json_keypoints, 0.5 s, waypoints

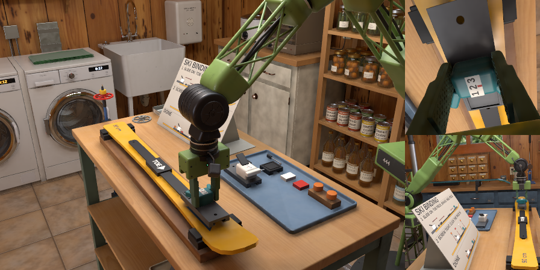R 889 195 958, 0 0 -100, 95 30 0, 43. Base. Camera 1059 976 1487, -19 -89 -40, -98 22 -2
{"arm": {"points": [889.1, 194.4, 1078.4, 858.8, 185.1, 958.4, 919.4, 204.2, 958.5]}, "base": [0.0, 0.0, 0.000]}

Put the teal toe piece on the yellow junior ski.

{"arm": {"points": [890.9, 187.5, 1064.8, 865.3, 179.6, 944.7, 916.6, 195.8, 944.8]}, "base": [0.0, -0.1, 0.000]}
